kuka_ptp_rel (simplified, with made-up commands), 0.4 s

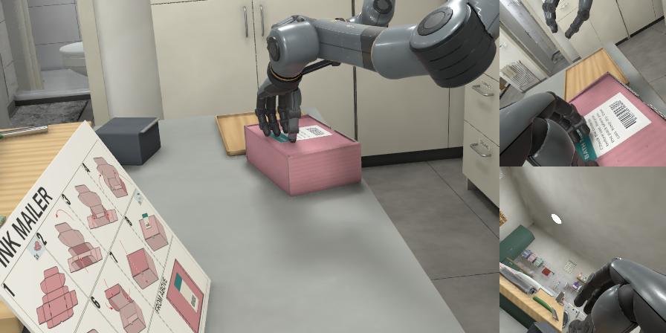R joints 40 95 -94 138 110 65 -42, 470 -257 984, 79 21 -57, 55 13 82, 17, tips 17 30 124, 25 64 124, 6 64 124, -14 64 120. L joints 40 41 -65 109 57 -49 -1, 479 -31 878, -4 -4 -100, -33 94 -2, 34, tips 17 -22 124, 26 -72 124, 6 -72 125, -15 -72 121. Torso joints 727. Base. Camera 556 1354 1321, 0 -94 -35, -100 3 -7

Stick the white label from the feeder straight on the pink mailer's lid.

R: PTP_REL {A1 0.14, A2 -0.19, A3 0.10, A4 -0.24, A5 0.27, A6 -0.21, A7 0.01}
R: GRIP(17.5)
L: PTP_REL {A1 -0.25, A2 -0.53, A3 -0.41, A4 -1.52, A5 0.20, A6 0.88, A7 -1.01}
L: GRIP(33.7)
